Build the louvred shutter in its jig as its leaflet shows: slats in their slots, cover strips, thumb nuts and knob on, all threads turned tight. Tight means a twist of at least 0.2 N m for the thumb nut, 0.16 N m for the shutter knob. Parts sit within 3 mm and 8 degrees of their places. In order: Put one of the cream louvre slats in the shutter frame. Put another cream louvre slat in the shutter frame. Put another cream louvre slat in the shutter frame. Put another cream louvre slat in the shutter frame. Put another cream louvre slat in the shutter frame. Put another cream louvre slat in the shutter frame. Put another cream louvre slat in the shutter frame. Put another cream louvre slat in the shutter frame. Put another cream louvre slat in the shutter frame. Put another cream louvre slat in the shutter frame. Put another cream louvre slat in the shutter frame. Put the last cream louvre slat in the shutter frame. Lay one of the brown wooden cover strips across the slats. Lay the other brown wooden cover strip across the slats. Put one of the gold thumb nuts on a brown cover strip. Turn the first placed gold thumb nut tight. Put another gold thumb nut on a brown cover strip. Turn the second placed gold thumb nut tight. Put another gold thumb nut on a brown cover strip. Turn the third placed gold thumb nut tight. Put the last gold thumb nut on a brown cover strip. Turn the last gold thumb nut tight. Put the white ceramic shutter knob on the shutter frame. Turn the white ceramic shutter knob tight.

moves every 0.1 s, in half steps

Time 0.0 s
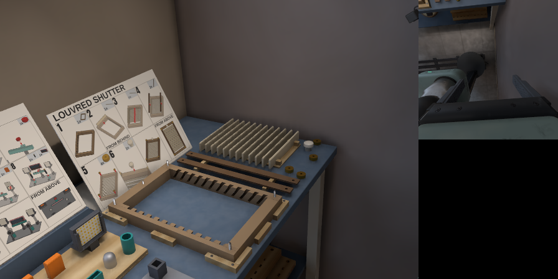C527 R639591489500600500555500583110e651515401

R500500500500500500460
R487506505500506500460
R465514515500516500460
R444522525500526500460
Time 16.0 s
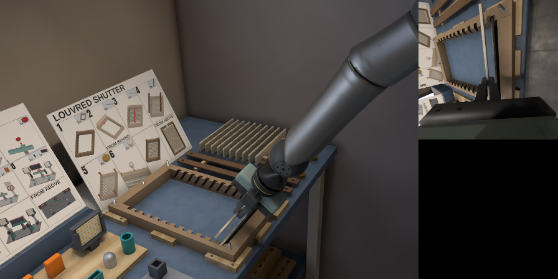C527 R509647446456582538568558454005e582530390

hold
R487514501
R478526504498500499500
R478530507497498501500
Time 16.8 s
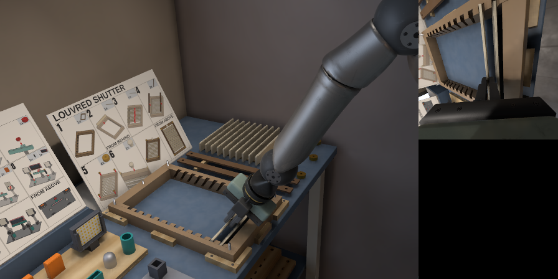C527 R503657449453582532569557454005e574533403

R491516506499500502500
R495510504
hold
R499502502
hold
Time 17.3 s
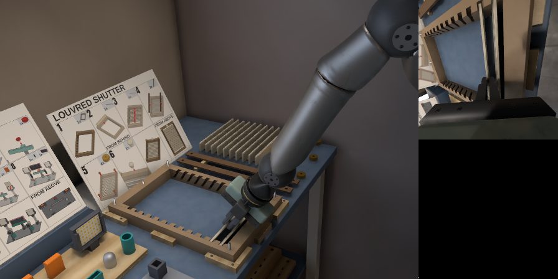C527 R502658450453582532568557454005e573534405

R499502502500500500510
R497500501500500500509
R500496500
R509480494
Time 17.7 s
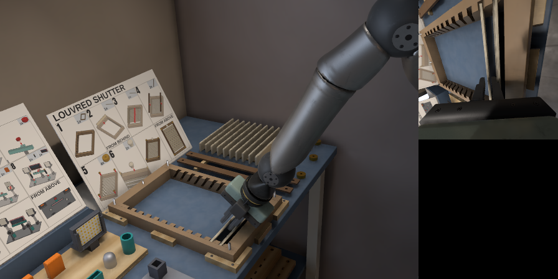C527 R502657450453582532568557454014e573534405

R521462490499500497500
R537452503497500491500
R545450526493500486500
R541468561491500484500
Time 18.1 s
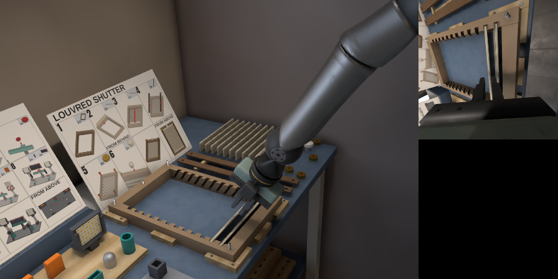C527 R510647453459587529572550452014e583527405

R533490590492500483500
R528500601494500484500
R528498601493500486500
R528498601493502486500
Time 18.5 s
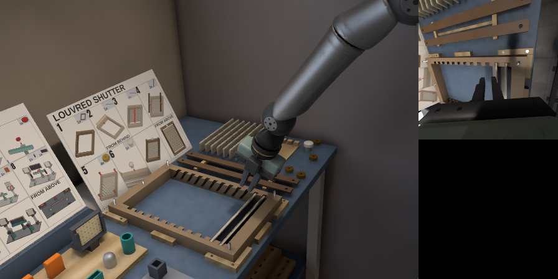C527 R517647475470592524577538450014e585527421

R528500601494502484500e498514567
R527500598491500484500e497518568
R528498601490500486500
R528498601488500485500
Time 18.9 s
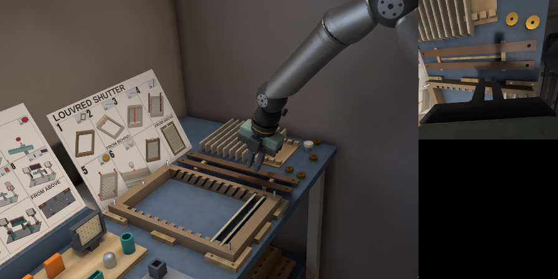C527 R523646497481597518581526447014e584530436

R529498600488500485500
R527500598487500487500
R527498598487502487500
R527498598486502485500
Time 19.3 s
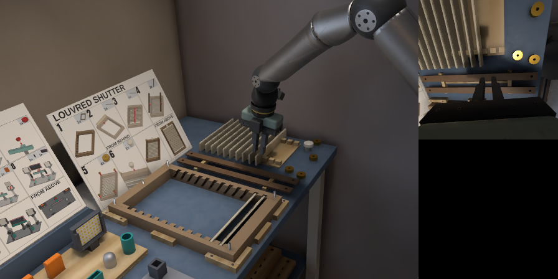C527 R530646519492599508583511445014e581539451

R529500597487500487500
R530508588491500489500
R528514572493500493500
R526520558496500495500
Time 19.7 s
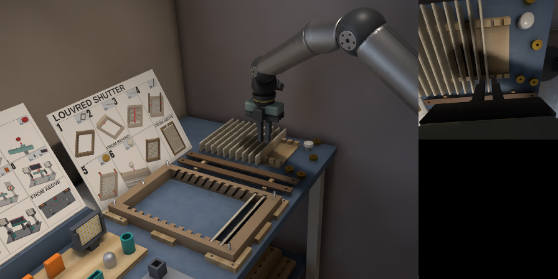C527 R536648537500600500583500445014e579551465

R521522543
R511514522
hold
R500500500
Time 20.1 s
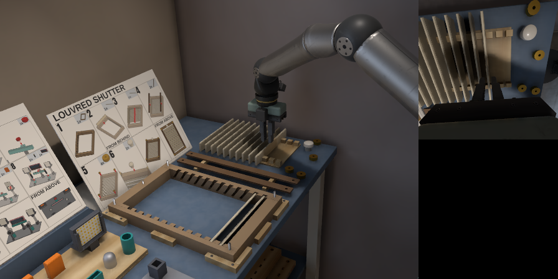C527 R539650541500600500583500445014e579555469

R500500500
R500502500
R500514500
R500526500
R500530500
